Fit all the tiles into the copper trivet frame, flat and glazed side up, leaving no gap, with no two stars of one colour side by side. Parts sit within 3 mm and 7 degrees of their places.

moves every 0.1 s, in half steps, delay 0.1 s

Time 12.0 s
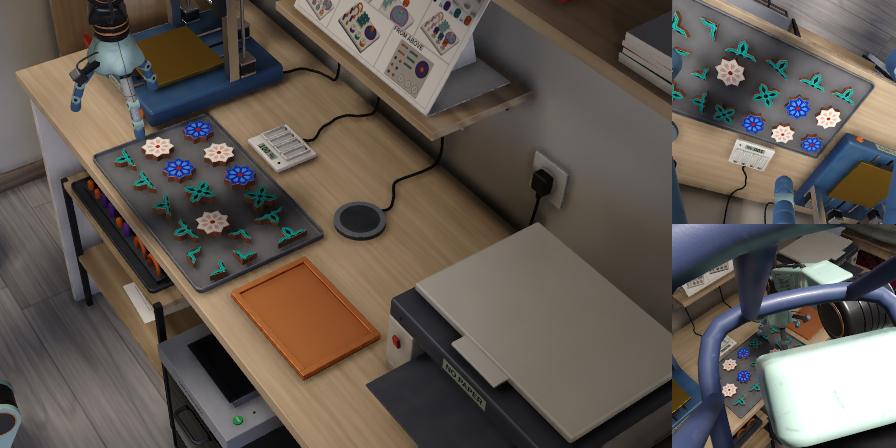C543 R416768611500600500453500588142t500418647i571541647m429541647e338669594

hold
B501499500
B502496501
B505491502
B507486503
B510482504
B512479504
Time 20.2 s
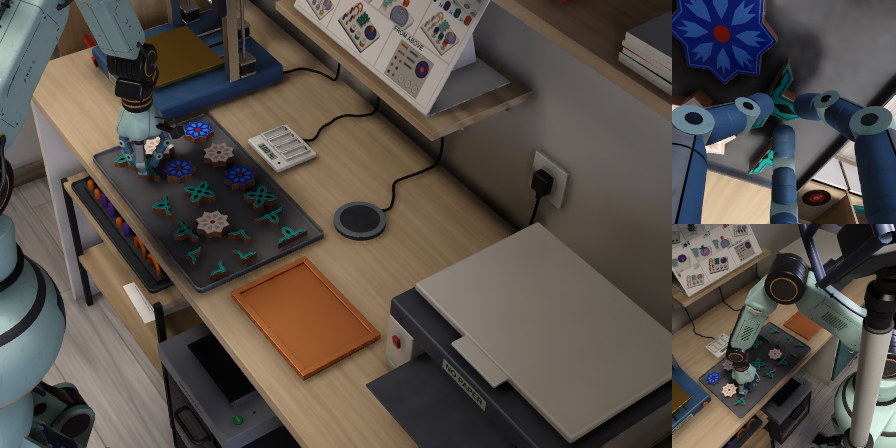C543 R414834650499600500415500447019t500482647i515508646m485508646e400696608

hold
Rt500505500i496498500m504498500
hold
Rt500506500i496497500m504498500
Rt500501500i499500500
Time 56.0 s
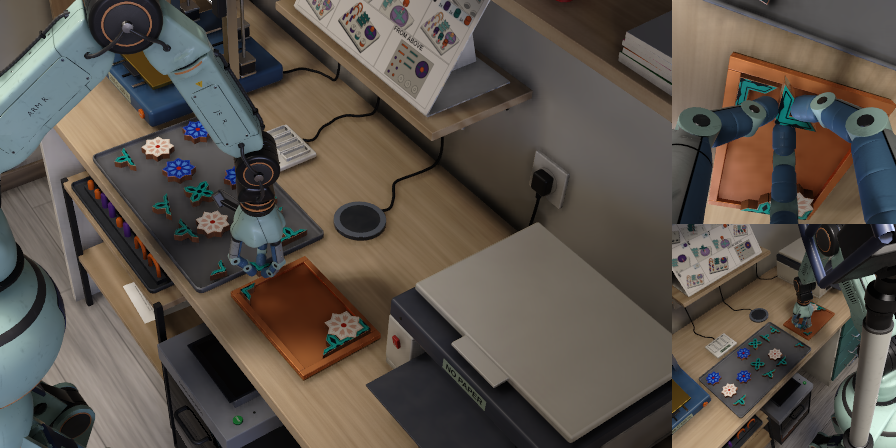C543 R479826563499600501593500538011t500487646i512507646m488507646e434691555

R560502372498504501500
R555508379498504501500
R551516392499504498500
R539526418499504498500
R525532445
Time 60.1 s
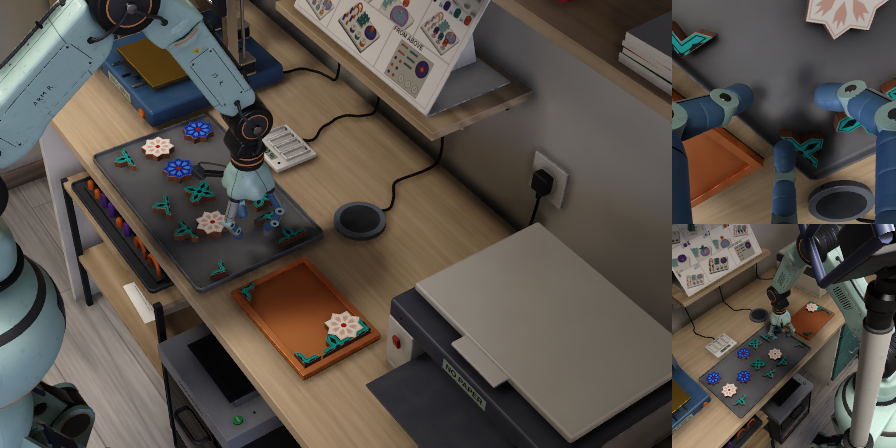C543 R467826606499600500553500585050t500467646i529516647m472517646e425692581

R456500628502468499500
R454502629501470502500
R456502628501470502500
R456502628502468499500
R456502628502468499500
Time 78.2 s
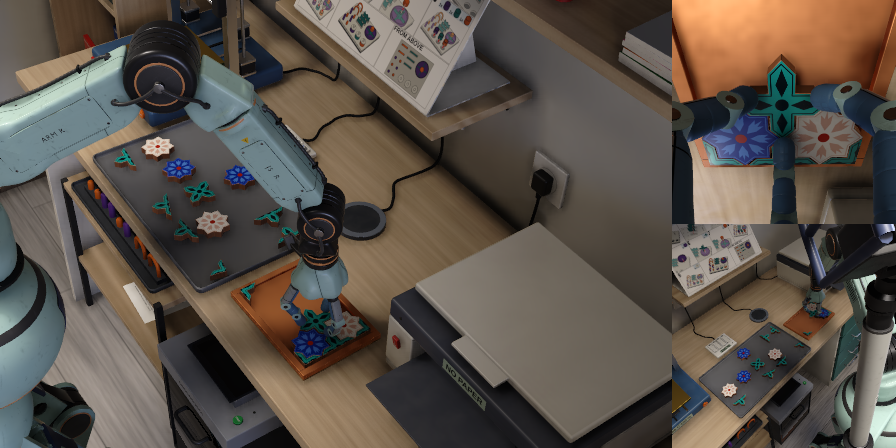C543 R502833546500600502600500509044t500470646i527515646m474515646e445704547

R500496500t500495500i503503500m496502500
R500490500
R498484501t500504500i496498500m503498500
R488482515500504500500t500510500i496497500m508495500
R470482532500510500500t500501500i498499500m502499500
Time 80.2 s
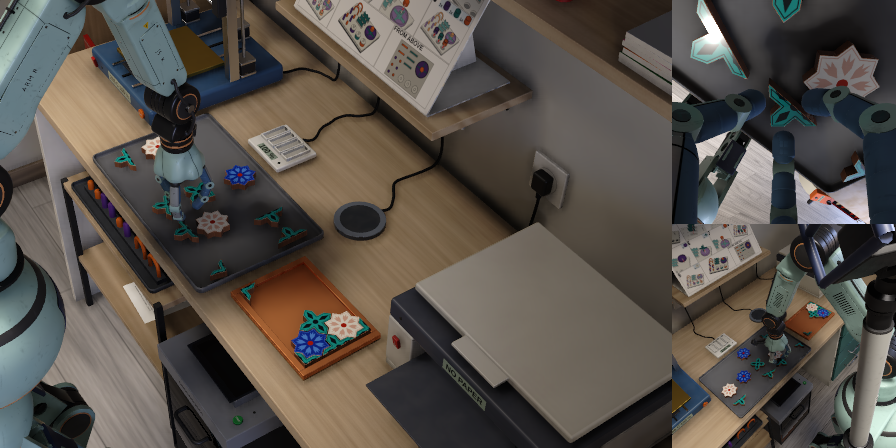C543 R433827616501600500576499435031t500476646i521511647m480511647e410686589

R461516540501514502500
R480512521
hold
hold
hold
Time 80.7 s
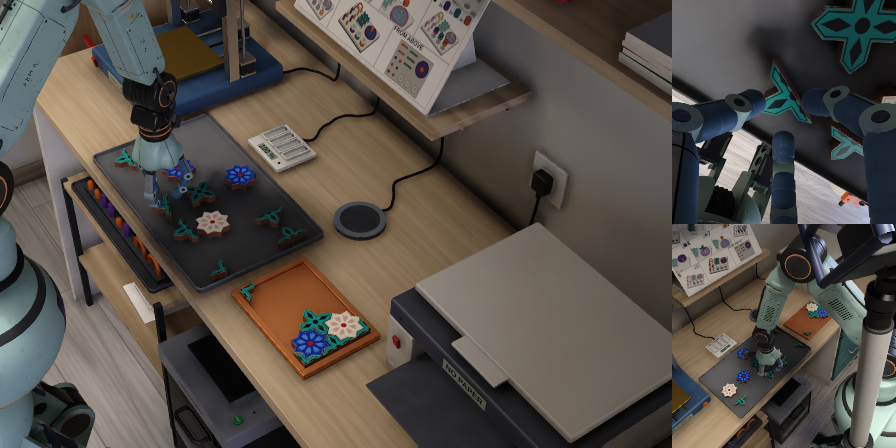C543 R426830623500600500570500428031t500476646i521511647m480511647e408688593

hold
R500512500500502500500
R500524500
R500528500
R500524500
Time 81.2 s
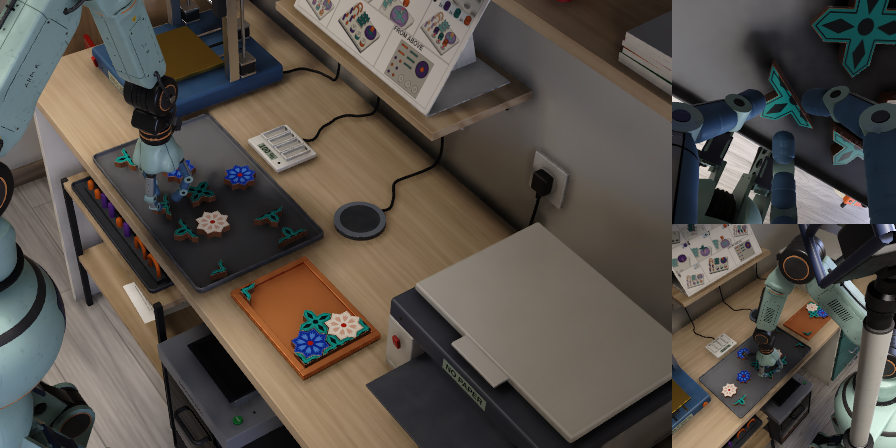C543 R426833623500600500569500428031t500476646i521511647m480511647e410691596

R500516500
hold
hold
Rt500505500i495497500m505498500
hold
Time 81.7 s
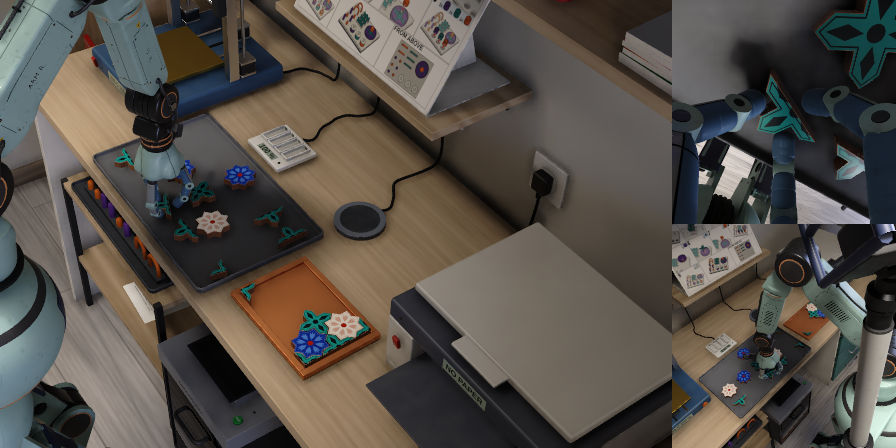C543 R426836623500600500569500428030t500477646i520511647m480511647e410692597

Rt500505500i495497500m505497500
Rt500505500i495497499m505497499
Rt500499500i495497500m500499500
Rt500501499i499500499m502499499
Rt500505498i495498497m506496497
Ri496498497
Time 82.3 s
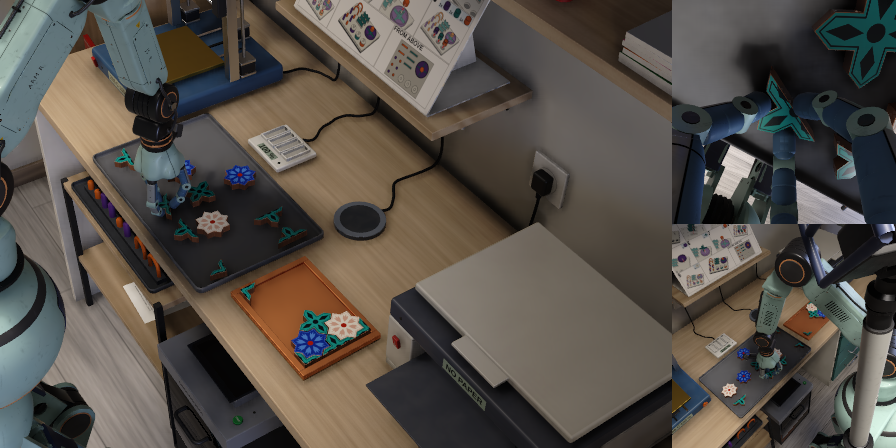C543 R426836623500600500569500428021t500480647i514508647m483510647e410692597

Ri496498498
R500496500t500504499
R500488500
R500474500
R500466500
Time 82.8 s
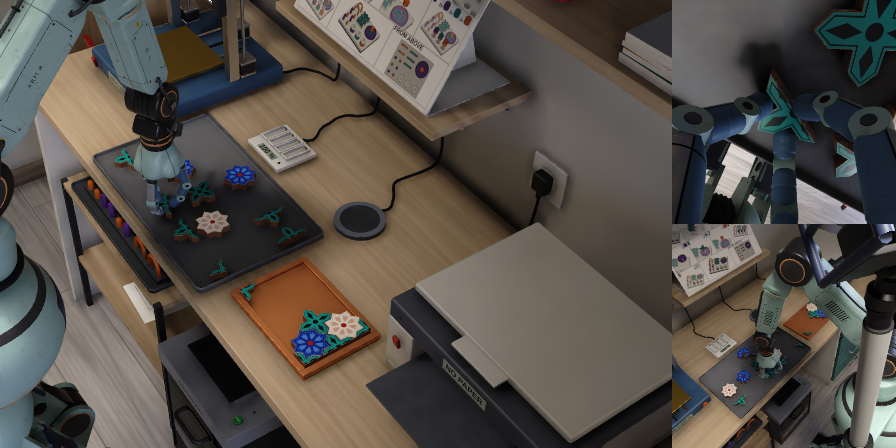C543 R426834623500600500569500428020t500482647i514508646m484510647e409690595

R500476500
hold
hold
R500500500
R502498496500498500500
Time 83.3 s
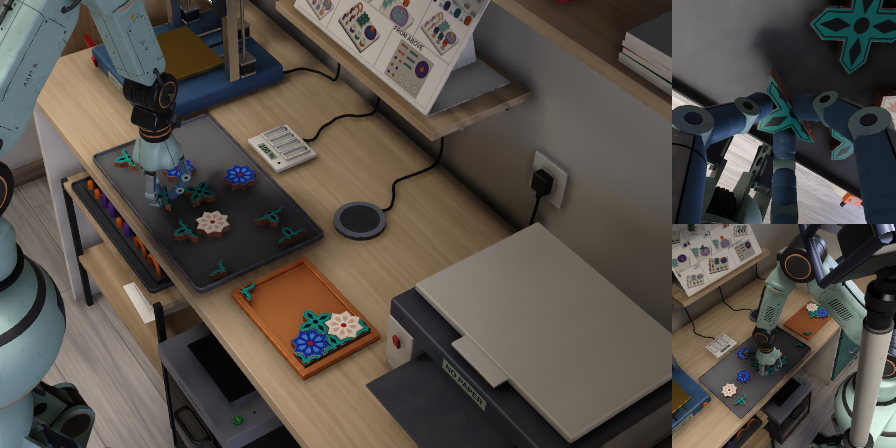C543 R426830623500600500569500428020t500482647i514508646m484510647e408688594

R515490486500486500500
R531482474500470500500
R552482452500448500500
R571486433498430501500
R584492423498416501500
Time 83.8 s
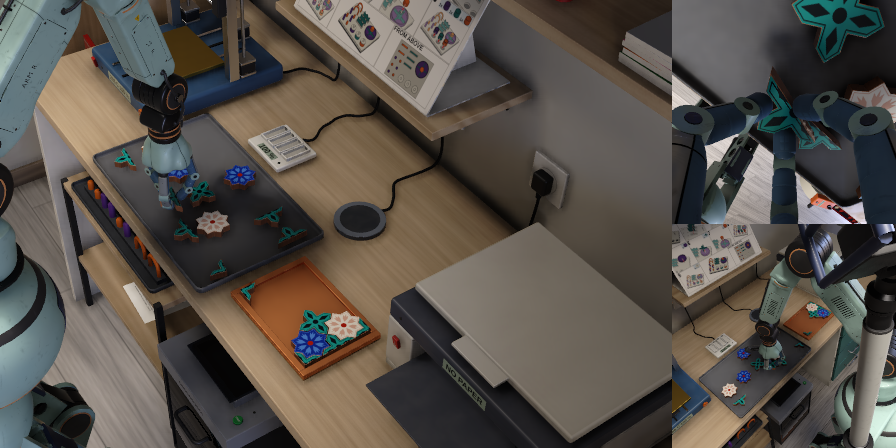C543 R435827615500600500588500452020t500482647i514508646m484510647e413685586

R593496418497408499500t500504498m506495498
R593498415497404499500t500505498m506495497
R594500412498402501500
R594502412498404501500
R593502415498406501500
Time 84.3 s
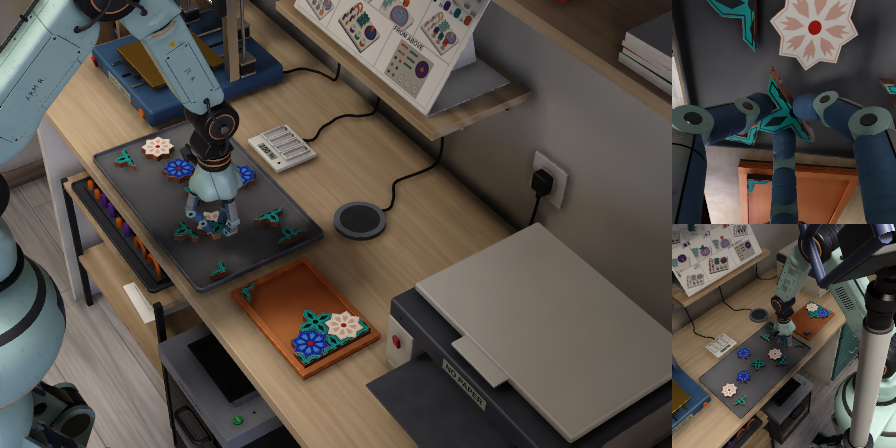C543 R460826593499600499593501536019t500482647i514508646m484510647e425688573

R589506420498410501500
R580512428498418501500
R558518446497438499500
R541520463497458499500
R520514483497478499500
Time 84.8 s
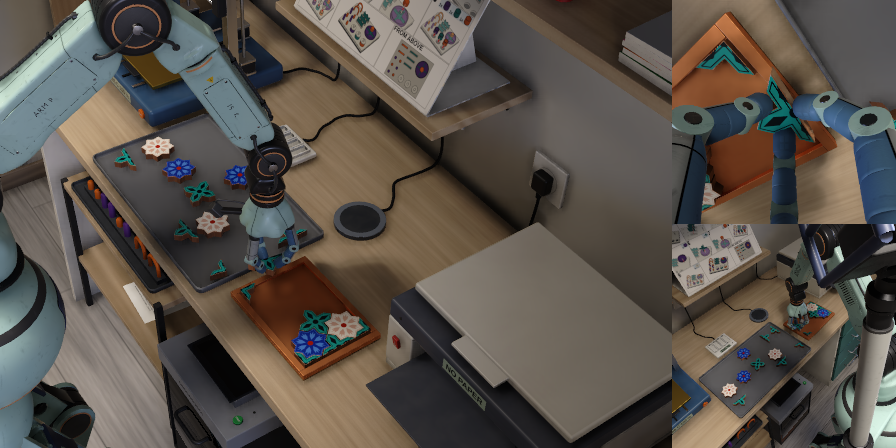C543 R481829574499600498547502588019t500482647i514508646m484509647e435695564

hold
hold
hold
R500510500501500497500i498498499
R500518500
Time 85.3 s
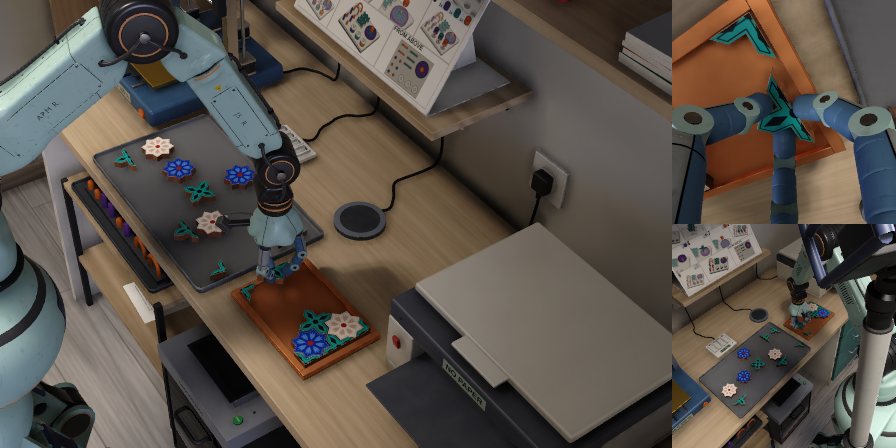C543 R483830573500600497541503591019t500482647i514508646m484509647e436696564

R498518501499502498500t500504498m505496497
R499514503m504496498
R498510504i498499499
R498506504
R498504504
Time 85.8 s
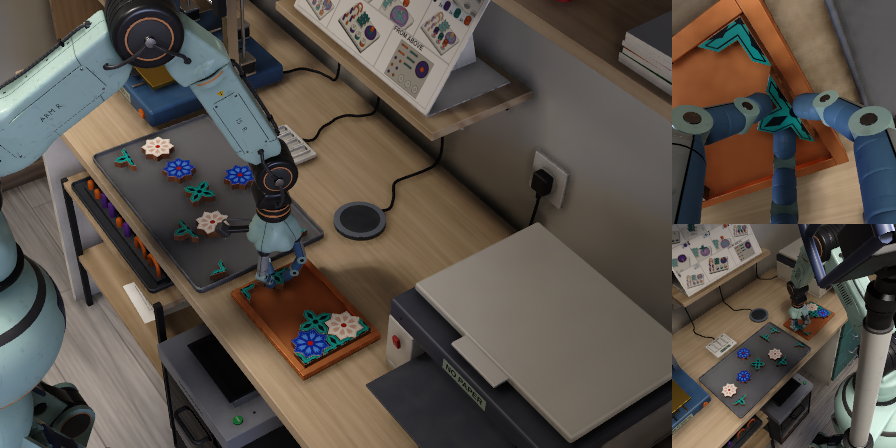C543 R482834573501600497542503591020t500482647i515508646m484510647e437698565

R498504501
Ri498499500
hold
hold
R500502500t500502499i499500500m502498499
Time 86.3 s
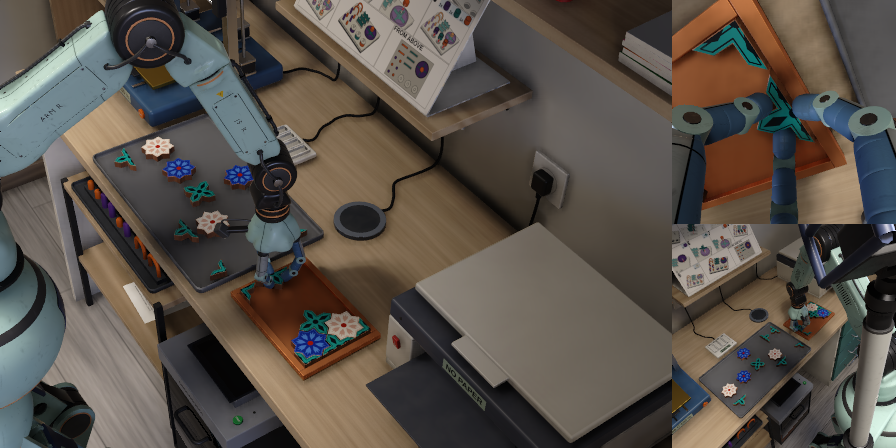C543 R482835574501600497542503591019t500482647i514508646m484509647e437698565

Rt500501500i500500499m501500500
R500500500t500498500i502501500m498501500
R500496500t500496500i504502500m496502500
R500482500i504502500
R499470503500498500500t500498500m498501500
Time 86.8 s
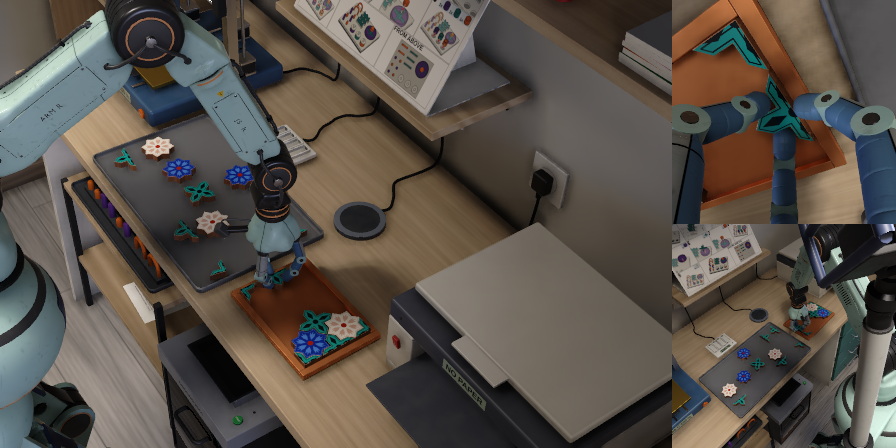C543 R482834574501600497542503591025t500479647i516509646m481511647e437697565

R495468519500496500500t500488500i512507501m490506500
R489474540501492502500t500489500
R480482571501486502500m492504499
R475486597501480502500i504503500
R470492612501478502500
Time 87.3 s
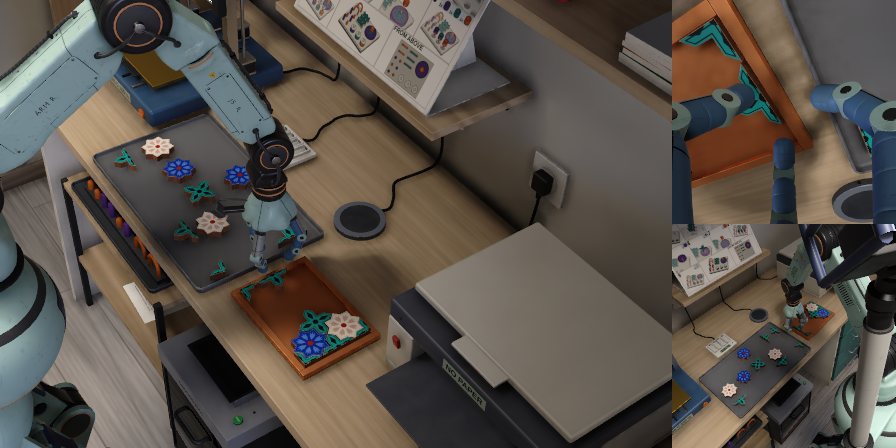C543 R479827585501600497534502594050t500467647i528516647m471516647e431693571

R468496620503476501500
R467498623503474501500
R467500626503474501500
R468502625503476501500
R467504623503476501500
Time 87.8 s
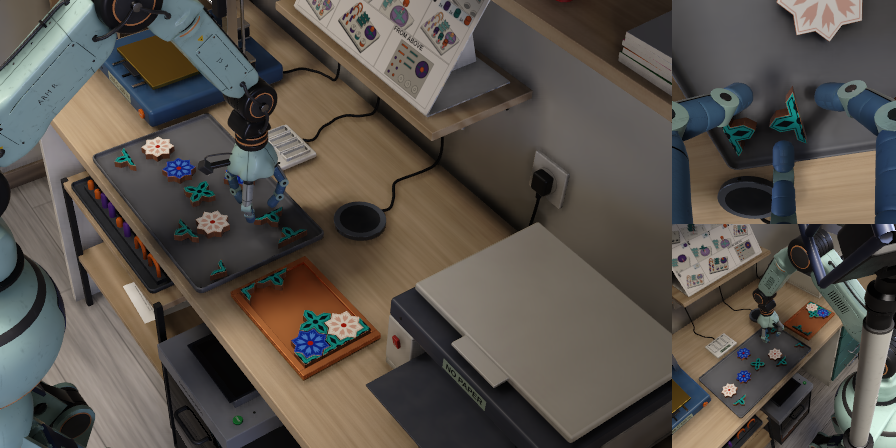C543 R469826619500600498511502599051t500467647i529517647m471517646e425697588

R469506618503476501500
R472512604504478500500
R479518581504484500500
R486518551503490501500
R492512526
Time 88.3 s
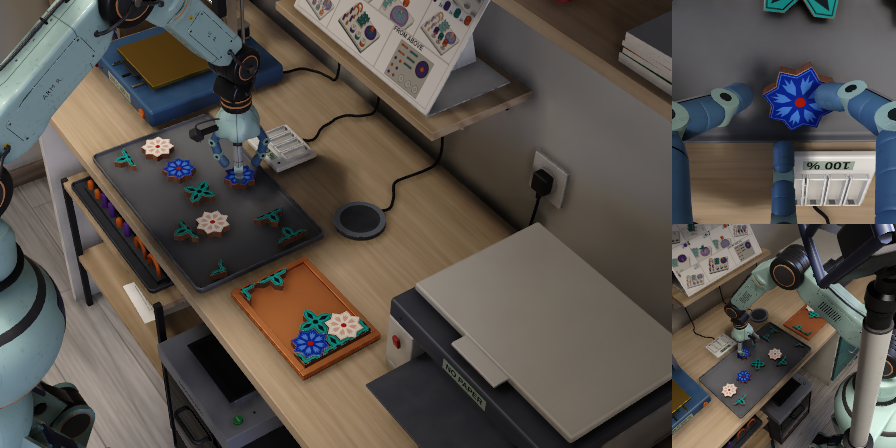C543 R461829646500600500493500600051t500467647i529517647m471517646e421705600

hold
hold
hold
hold
R500512500
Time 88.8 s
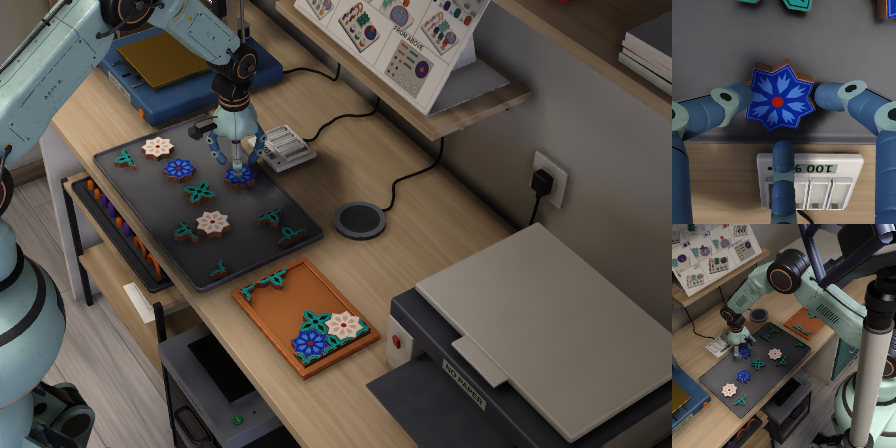C543 R461830648500600501492500600051t500467647i529517647m471517646e421706600

R500522500
R500522500
R500516500
hold
hold
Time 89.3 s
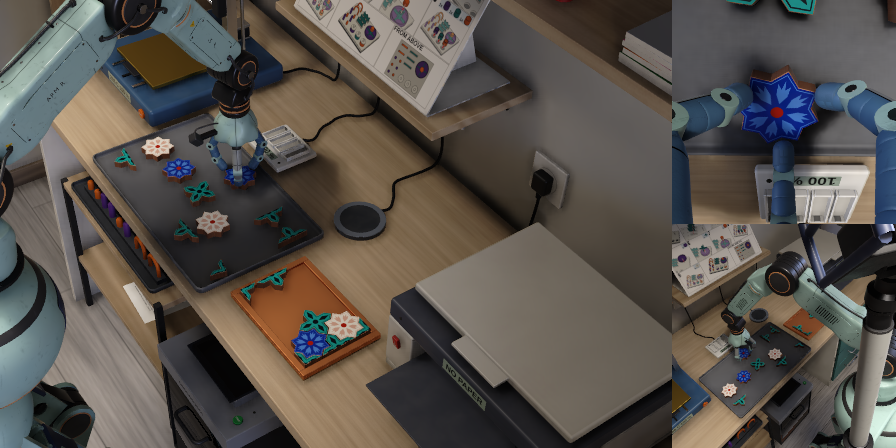C543 R461834648500600500492500600051t500467647i529517647m471517646e422708602

Rt500505500m504498500
hold
Rt500505500m504498500
R501502502t500506500m504498500
Rt500507499m504498500
Rt500504499m502499500
Rt500505498i495497499m505497498
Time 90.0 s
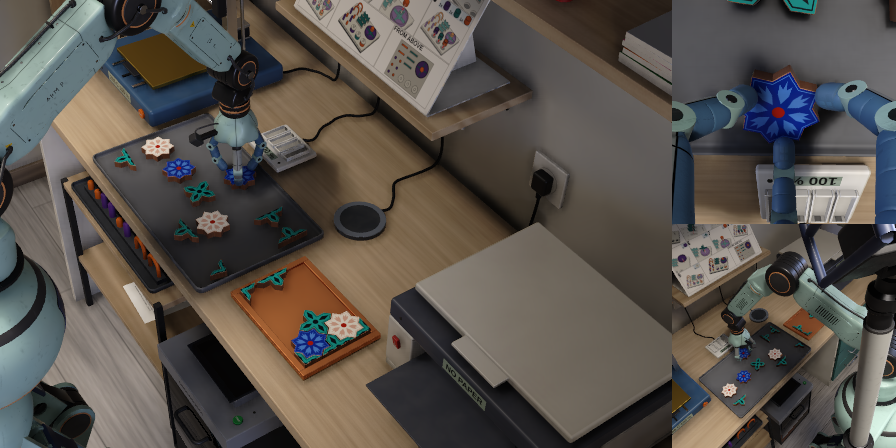C543 R461834647500600500492500600045t500470647i527516646m474515647e422708602

Rt500507497i492495498m508495497
hold
R500498500
R500492500t500508498
R501476502
R500464500
R499474498
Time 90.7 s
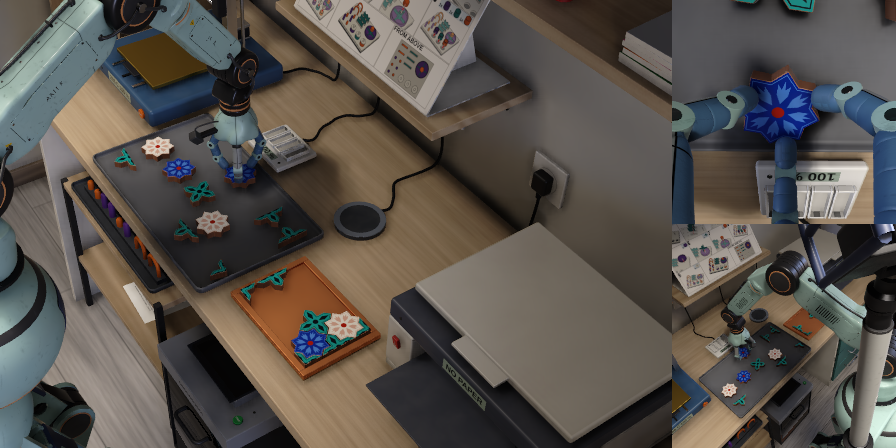C543 R461831648500600501492499600044t500471647i527515646m475516647e421705600

hold
hold
hold
R503490482498502501500
R508482460500506500500
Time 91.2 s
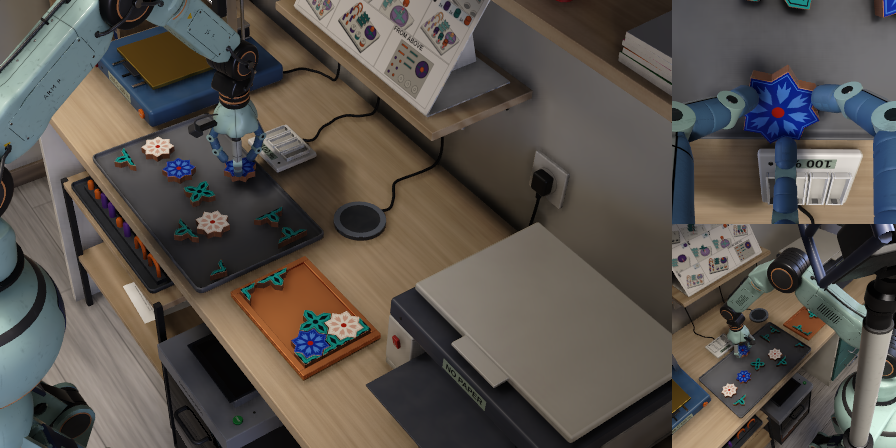C543 R461828647500600500492500600044t500471647i527515646m475517647e421704599

R516480430500512500500
R521484405500518500500
R525488388500522500500
R526494378498522501500
R527496376497522499500
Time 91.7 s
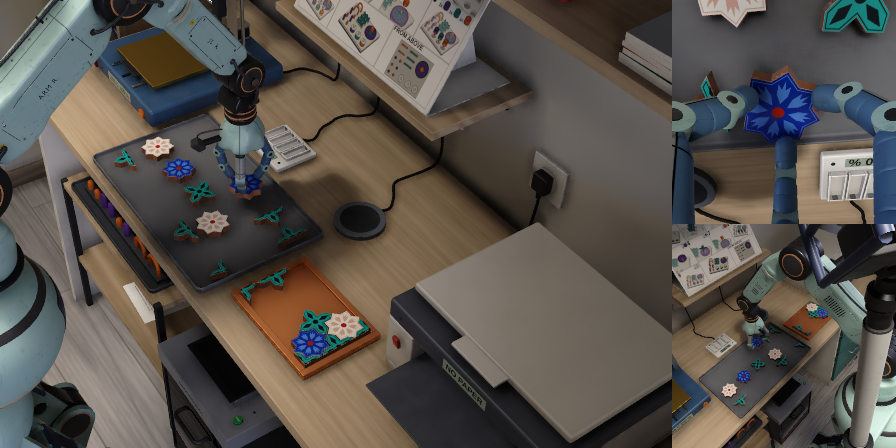C543 R467824624500600501507499600044t500471647i527515646m475517647e424694586

R527498376499524498500
R527498376500524500500
R527500376498522501500
R527502376497522499500
R526504378497522499500
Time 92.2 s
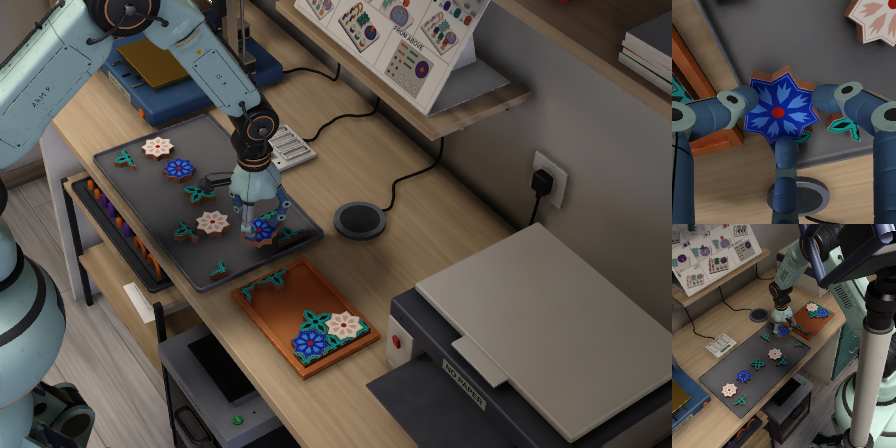C543 R475824589500600501528499596044t500471647i527515646m475517647e429690569

R525508384499522498500
R522512395499520498500
R518516421497514499500
R512518451497510499500
R506512475
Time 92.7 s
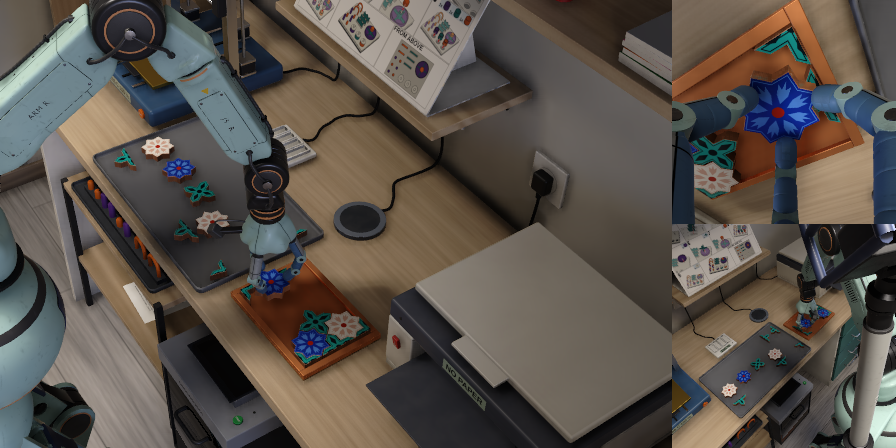C543 R481827562501600500544499590044t500471647i527515646m475517647e435692557

hold
hold
hold
R500510500
R500518500
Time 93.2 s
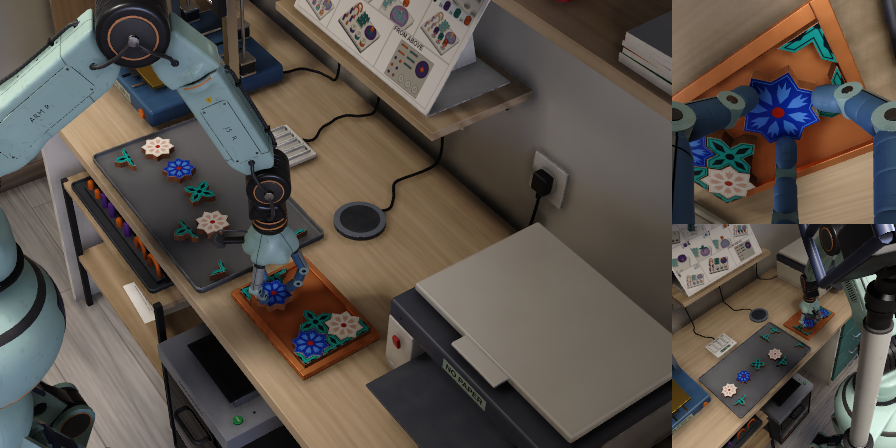C543 R482829561502600499545500589044t500471647i527515646m475517647e435692557

R497518502
R494512506
R490506511
R488502512
R489502513
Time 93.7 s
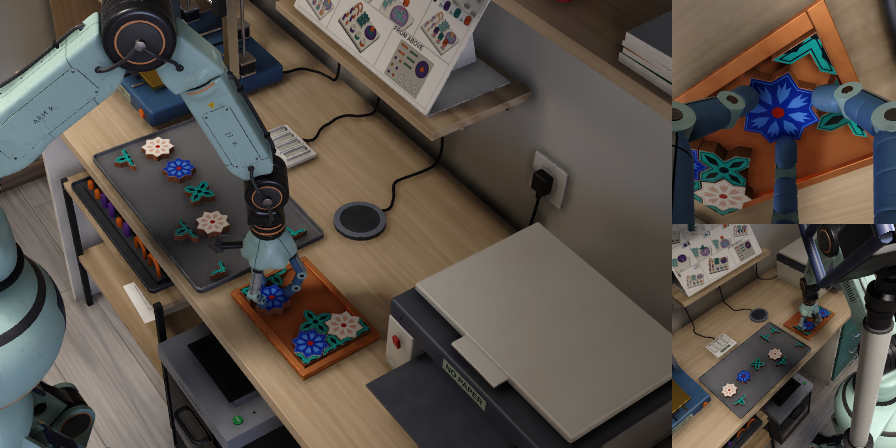C543 R480832562502600499545500589044t500471647i527515646m475517647e436694558

R491502512
R494500509
R494500506
R498504504
hold
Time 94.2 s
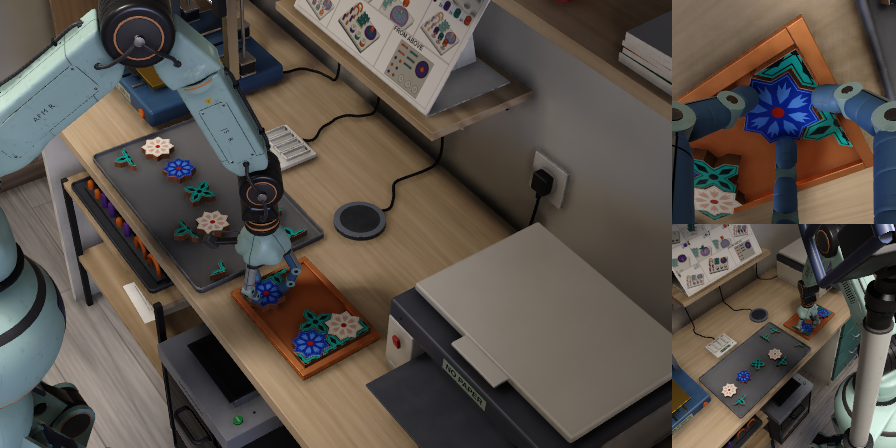C543 R478833564502600499545500589044t500471647i527515646m475516647e436694559

R500504500
hold
hold
Rt500506498i495498499m506495498
R500502500t500501499i499500500m501498499
Rt500496499i502502500m497500499
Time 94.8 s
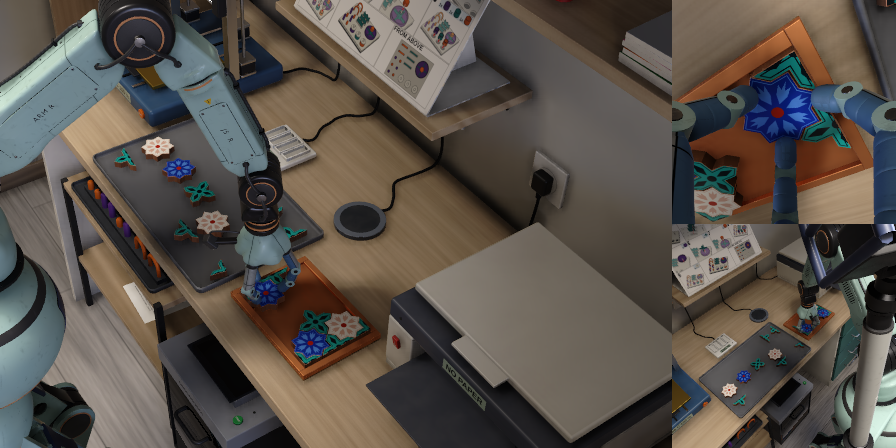C543 R478833565501600500545500589044t500470647i527515646m475516647e436694559

R500498500t500495500i504502501m495501500
R500490500t500495500i505503501m495502500
R498482501500502500500t500506500i496498500m505497500
R493478504500514500500t500512500i489494500m510494500
R487480510500528500500t500512500m510494500
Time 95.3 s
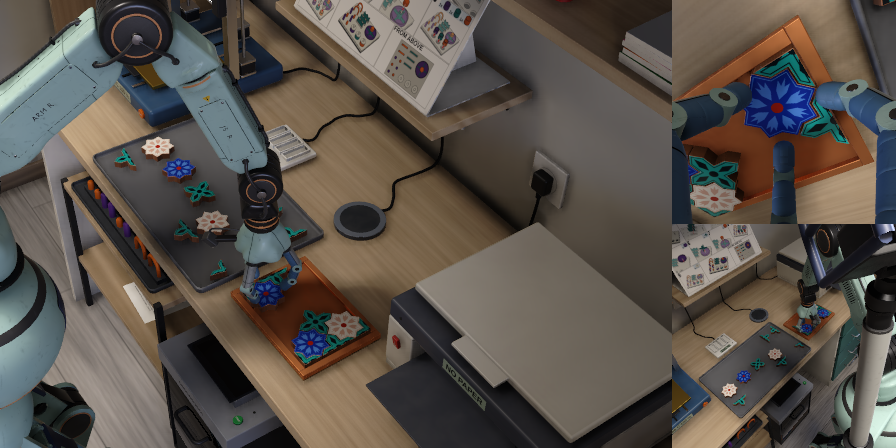C543 R478830565502600500547500588046t500470647i528516647m473515646e434691559

R478484518500548500500t500507500m507496500
R468488524501566502500t500504499i495497498m505497498
R463494527501578502500t500504500i496498500m504498500
R460498531502586499500t500503499i496498499m503498499
R459500532502588499500t500502501i499499501m501499501
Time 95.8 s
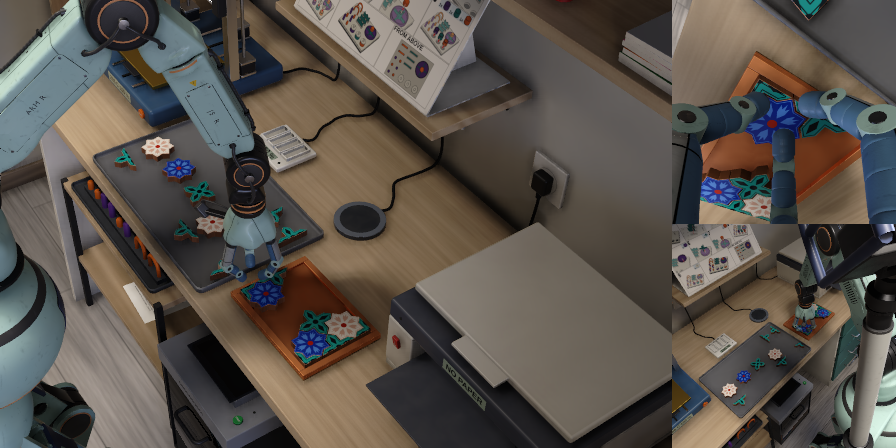C543 R470827571501600499587499549023t500481646i517510646m483510646e429687563

R460500531501586502500t500502499i497498499m503499499
R461504528501582502500t500499500i501500500m499501500
R466508525501576502500t500499500i500500501m500500501
R474514518501558502500t500499501i501501501
R482518513501538502500
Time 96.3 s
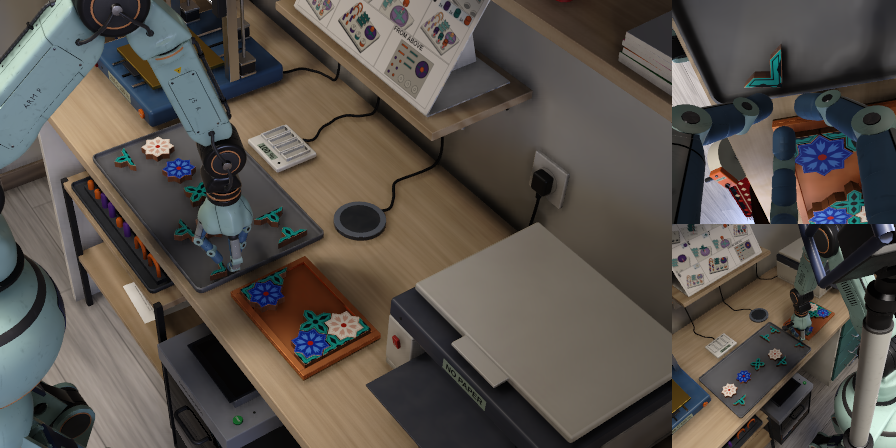C543 R460828578500600500597500476021t500482646i516509647m484509646e426686567

R491512508500518500500
R497504502502506499500
hold
hold
R499512503
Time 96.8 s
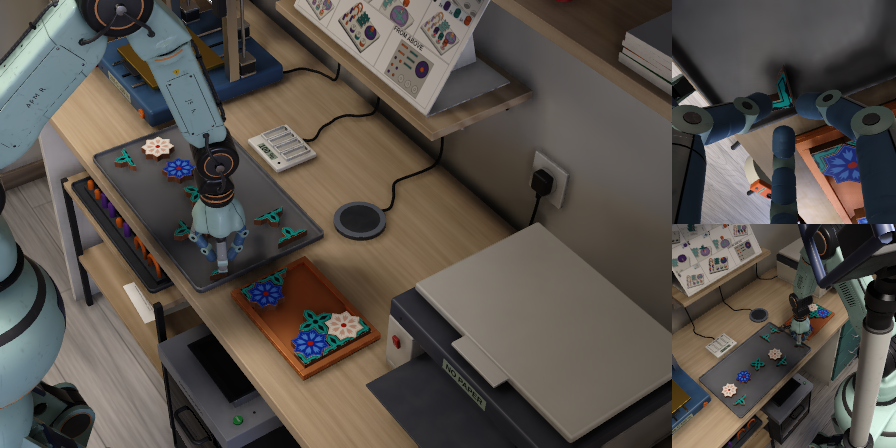C543 R458830579500600501593500464021t500482647i516509647m484509647e426687568

R499522505
R498522504
R498516501
R498508504
R496502509
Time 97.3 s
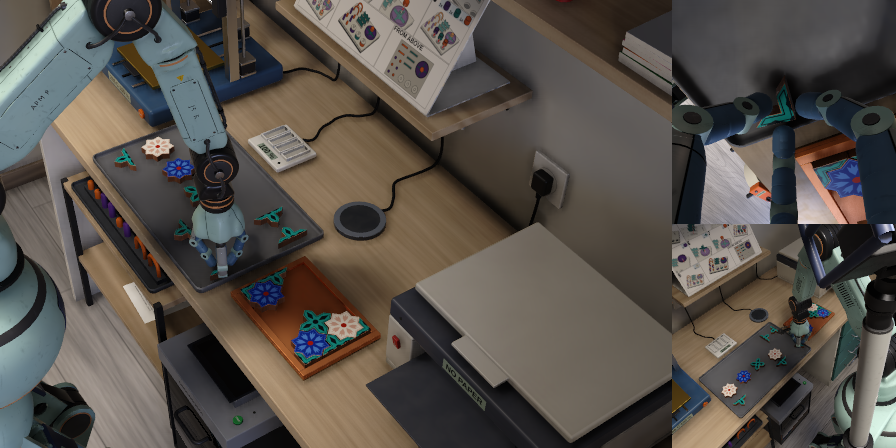C543 R457835580500600501593500464021t500482647i516509647m484509647e429690570

R494500513
R496500512
R499502503
R501504495
R501506495
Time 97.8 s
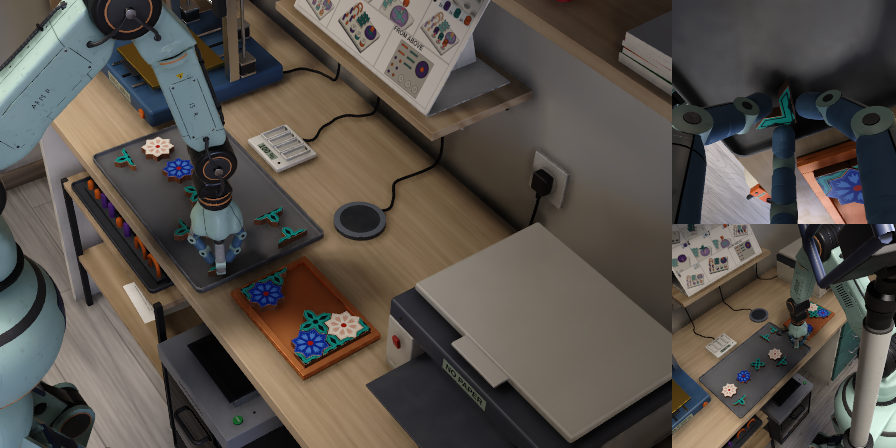C543 R456835582500600501593500464021t500482647i516509647m484509647e429691571

R501506497
R502504499
R500502500
hold
R500500500t500505500i495497500m505497500
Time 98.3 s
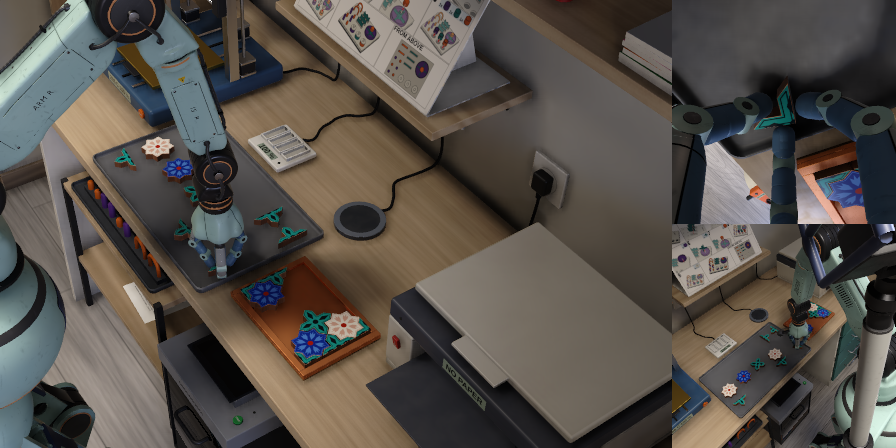C543 R457836582500600501593500464021t500482647i516509647m484509647e430691571

hold
Rt500506500i495497500m506497500
Rt500506499i494497499m506497499
Rt500503498i495497497m505497497
Rt500504497i494496496m506496496
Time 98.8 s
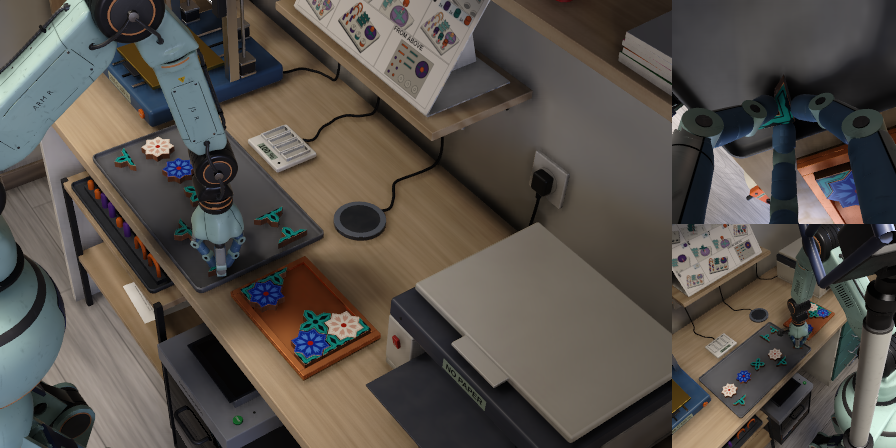C543 R457836582500600501593500464011t500487647i512507648m488507648e430691571

hold
R500496500i495497497
R500488500
R500474500
R500466500
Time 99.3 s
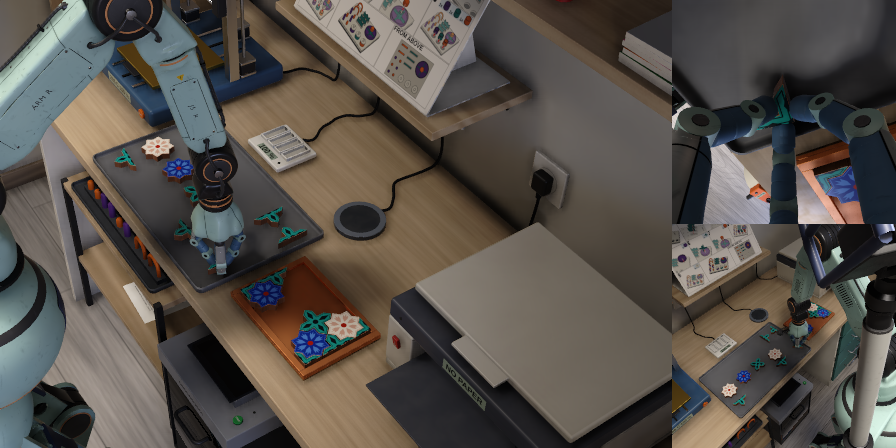C543 R457833582500600501593500464011t500486646i512506647m489506647e428689570

R500476500
R500492500
hold
hold
R512490500500484500500
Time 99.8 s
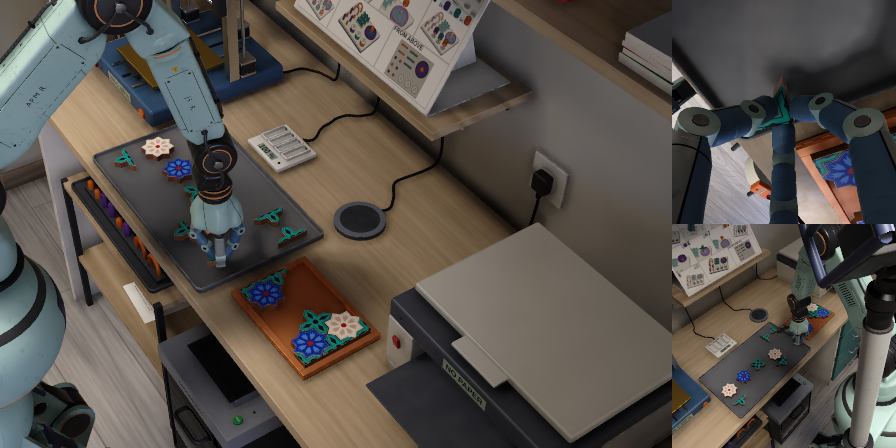C543 R457830582500600501593500464011t500486646i512506647m489506647e426687569

R526480500499466498500
R544480499499442498500
R560488498500420500500
R573494500500406500500
R577498500499398498500
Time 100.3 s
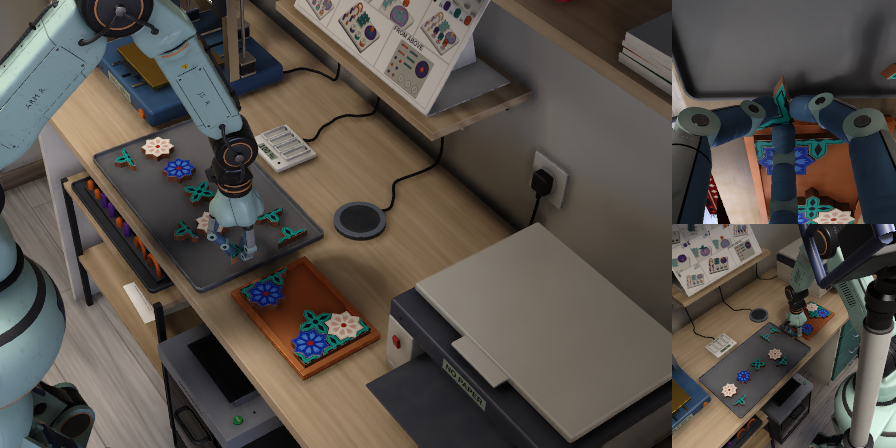C543 R470826582501600501597499524011t500486646i512506647m489506647e428688567

R577500500497396499500
R577502500497398499500
R574508499499402498500
R567516499499410498500
R550526498500430500500
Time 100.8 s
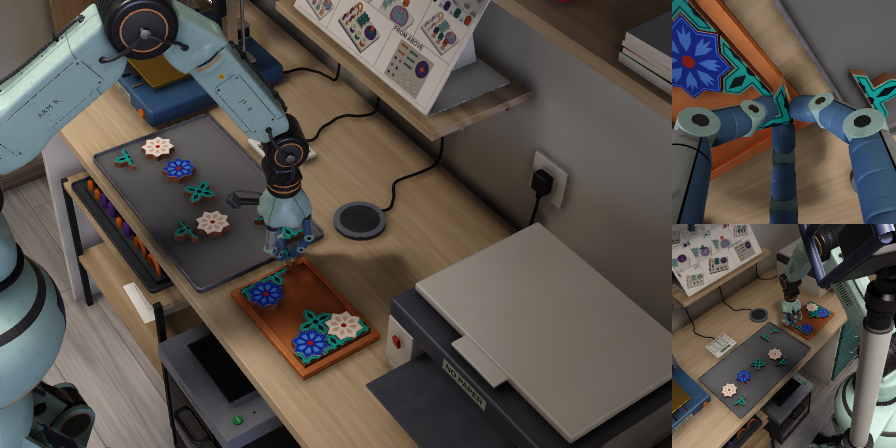C543 R490828582501600500539500592011t500486646i512506647m489506647e437698567

R532530499500456500500
R514520501501478497500
hold
R500500500
hold
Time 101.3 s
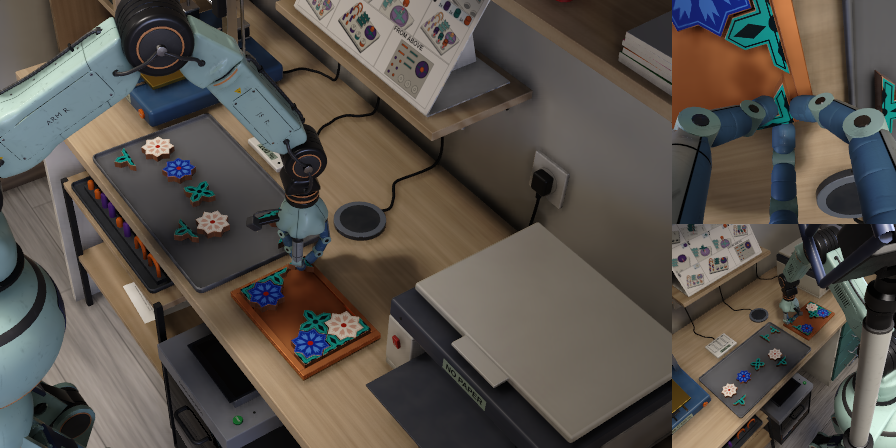C543 R495832582502600500518499598011t500486646i512506647m489506647e440702567

R500502500
R498506501t500503499i495498498m504496497
R498508504i496498498
R498510504m504497498
R500508504
R501506506i496499498
